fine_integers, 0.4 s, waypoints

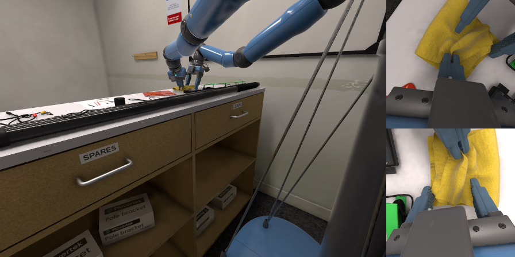R 722 -252 922, 11 31 -94, 99 1 12, 66. L 741 -184 925, 26 -54 -80, -91 -41 -2, 3. Camera -40 567 1041, 64 -69 -34, -74 -67 -2
72180,-25248,92153,-20723,-21261,-4559,6621,74063,-18362,92504,22653,-14808,7734,272

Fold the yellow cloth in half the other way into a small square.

72282,-25202,91909,-20736,-21258,-4611,6626,74092,-18359,92061,22656,-14799,7725,1772
